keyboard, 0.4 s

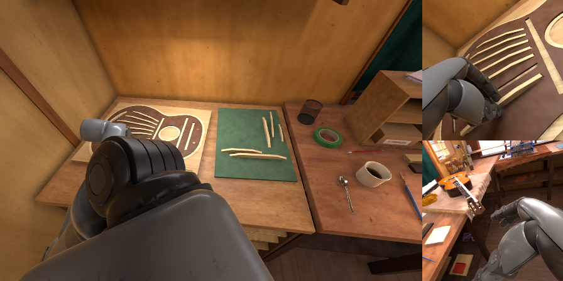R 522 233 -287, 14 65 75, 98 3 -21, 96, tips 17 -13 122, 29 106 123, 6 107 125, -18 107 121. L -376 571 500, -6 100 5, 17 6 -98, 2, tips 17 -38 124, 24 -56 125, 6 -56 125, -13 -42 56. Base. Head 62 48. Camera 1477, 0 75 67, 100 0 0

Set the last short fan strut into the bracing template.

L> f2 w1 i1 e1 l1 x2
